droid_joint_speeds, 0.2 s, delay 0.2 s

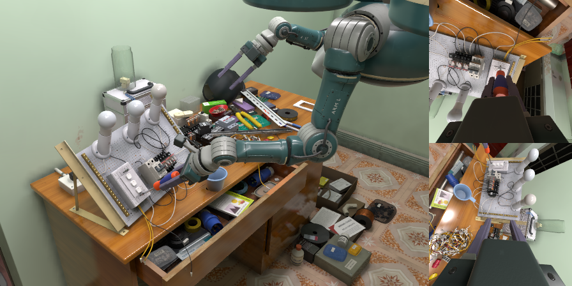R joints 53 8 -57 88 -137 65 128, 439 96 431, 44 57 -69, 75 19 63, 42. L joints -1 9 46 88 -142 54 -23, 353 454 269, 74 16 -65, -42 87 -26, 25. Torso joints 684. Camera -317 1025 909, 56 -65 -51, -75 -66 0

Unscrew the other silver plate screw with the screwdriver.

[0.00, 0.00, 0.00, 0.00, 0.00, 0.00, 0.00, 0.47, 0.50, -0.30, 0.58, 0.02, -0.40, 0.32, 1.70, 1.00, 0.000]
